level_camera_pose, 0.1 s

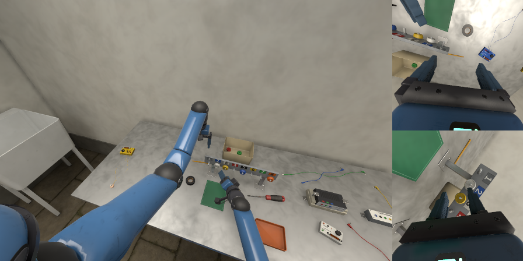R 158 775 478, -15 41 90, -68 -71 21, 46. L 16 612 573, 0 100 0, -99 0 17, 94. Base. Camera 899, 0 67 74, 100 0 0
R539694369485541590432429521046 L504653393500600500401500517094 B500500500

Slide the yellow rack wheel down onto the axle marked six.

R539694372485541590432429521046
